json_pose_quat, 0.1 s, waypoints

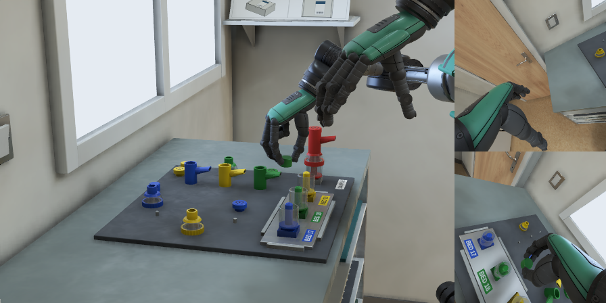R 454 -201 138, 0 -1 -100, 99 16 0, 17, tips 15 30 124, 24 62 126, 6 63 125, -10 41 58, -22 40 53. L 422 265 336, -1 0 -100, -100 -3 1, 96, tips 15 12 123, 21 -106 124, 4 -106 125, -13 -107 122, -28 -104 102. Base. Camera 678 1174 553, -7 -96 -28, -100 8 -2
{"right": {"position": [0.454, -0.201, 0.138], "rotation": [0.004, 0.648, 0.762, -0.002], "gripper": 0.017, "thumb": [0.015, 0.030, 0.124], "index": [0.024, 0.062, 0.126], "middle": [0.006, 0.063, 0.125], "ring": [-0.010, 0.041, 0.058], "little": [-0.022, 0.040, 0.053]}, "left": {"position": [0.422, 0.265, 0.336], "rotation": [0.004, 0.718, -0.696, -0.003], "gripper": 0.096, "thumb": [0.015, 0.012, 0.123], "index": [0.021, -0.106, 0.124], "middle": [0.004, -0.106, 0.125], "ring": [-0.013, -0.107, 0.122], "little": [-0.028, -0.104, 0.102]}, "base": [0.000, 0.000, 0.000]}

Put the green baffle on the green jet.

{"right": {"position": [0.440, -0.183, 0.132], "rotation": [0.002, 0.613, 0.790, 0.002], "gripper": 0.003, "thumb": [0.017, 0.043, 0.121], "index": [0.023, 0.055, 0.124], "middle": [0.006, 0.057, 0.123], "ring": [-0.010, 0.042, 0.056], "little": [-0.021, 0.041, 0.052]}}
